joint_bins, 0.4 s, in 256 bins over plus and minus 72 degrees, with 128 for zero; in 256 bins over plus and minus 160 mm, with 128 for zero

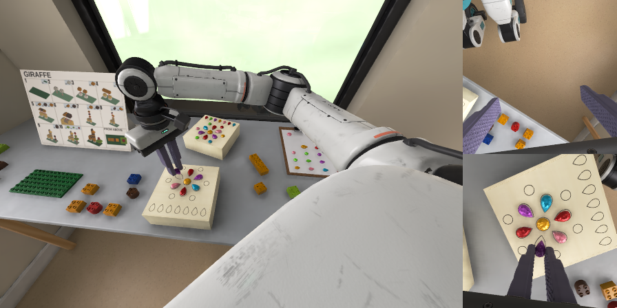R joints 87 26 -79 93 88 -100 51, 472 -91 102, 0 0 -100, -29 96 0, 16. L joints 132 61 -94 111 -58 113 -125, 344 290 298, 0 0 -100, 0 100 0, 128. Torso joints 238. Base. Head -37 46. Camera 134 -49 468, 55 -42 -72, -61 -80 0

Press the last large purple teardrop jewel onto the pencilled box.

124 128 126 129 125 131 128 0 128 128 128 128 128 128 128 255 128 128 128 128 128 128
